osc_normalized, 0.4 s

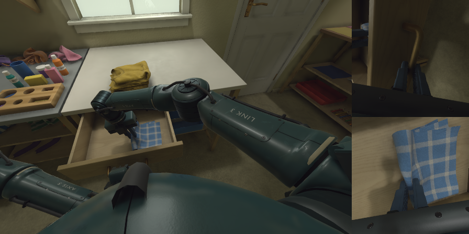R 481 91 721, -1 -19 -98, 0 -98 19, 12. L 320 110 716, 70 -1 -71, -71 0 -70, 12. Base. Head -14 49. Camera 106 -19 1227, 64 -16 -75, -24 -97 0

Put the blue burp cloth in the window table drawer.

[0.002, 0.091, -0.067, 0.071, -0.008, -0.002, 0.88, 0.000, 0.000, 0.000, 0.000, 0.000, 0.000, 1.00, 0.000, 0.000, 0.000, 0.000, 0.000]
